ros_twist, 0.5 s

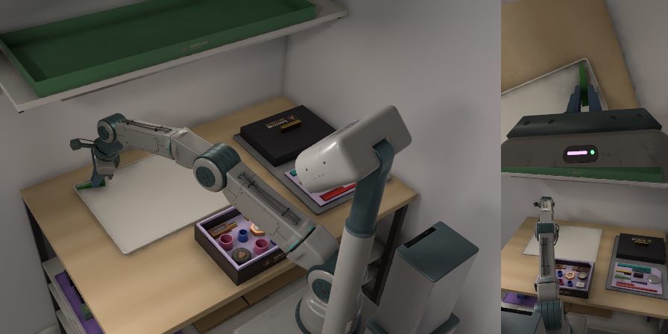R 793 270 25, 28 24 -93, 92 -33 20, 12. Base. Camera -473 721 1145, 60 -49 -63, -61 -79 4

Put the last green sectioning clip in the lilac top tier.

twist: {linear: {x: -0.101, y: -0.163, z: 0.064}, angular: {x: 0.01, y: 0.04, z: 0.07}}
gripper: {position: 0.000}
cmd_vel: {linear: {x: 0.000, y: 0.000}, angular: {z: 0.002}}
